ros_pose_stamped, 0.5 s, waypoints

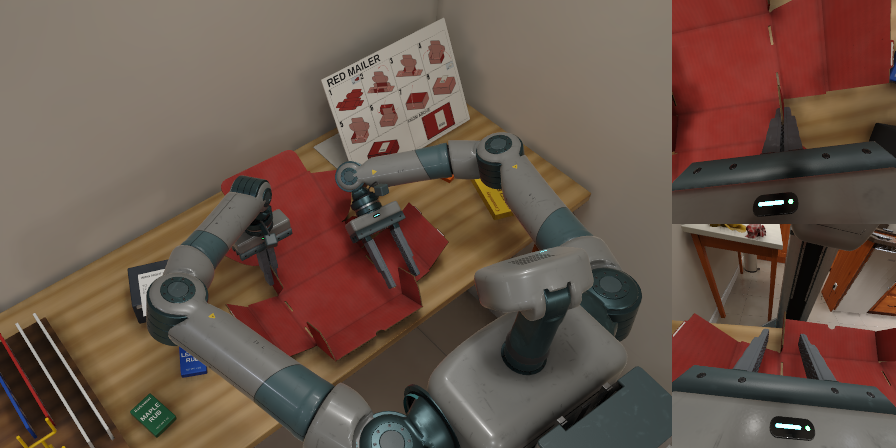R 470 -121 59, -87 6 -50, 5 100 3, 56. L 645 123 49, -15 -2 -99, 0 100 -2, 2. Base. Camera -232 549 1413, 52 -36 -77, -57 -82 0
right_pose: {position: {x: 0.4700, y: -0.1214, z: 0.0593}, orientation: {x: -0.012, y: -0.865, z: -0.027, w: 0.501}}
right_gripper: {position: 0.0556}
left_pose: {position: {x: 0.6454, y: 0.1234, z: 0.0488}, orientation: {x: -0.002, y: -0.997, z: 0.012, w: 0.076}}
left_gripper: {position: 0.0021}
base: {forward: 0.0000, left: 0.0000, turn_left: 0.000}

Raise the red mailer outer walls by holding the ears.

right_pose: {position: {x: 0.4524, y: -0.1217, z: 0.0704}, orientation: {x: -0.062, y: -0.927, z: 0.011, w: 0.369}}
left_pose: {position: {x: 0.6458, y: 0.1235, z: 0.0483}, orientation: {x: -0.002, y: -0.997, z: 0.012, w: 0.071}}
left_gripper: {position: 0.0000}
base: {forward: 0.0000, left: -0.0001, turn_left: 0.000}
